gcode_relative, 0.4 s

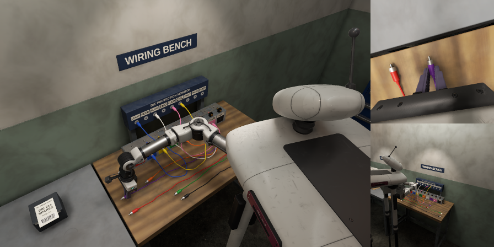R 470 557 876, -7 16 -98, 94 35 -1, 13. Base. Camera -212 439 1872, 73 -19 -65, -26 -97 -1

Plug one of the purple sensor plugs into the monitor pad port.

G91 G1 X11.2 Y-33.4 Z46.5 A0.0 B-0.1 C-1.7 S0.4
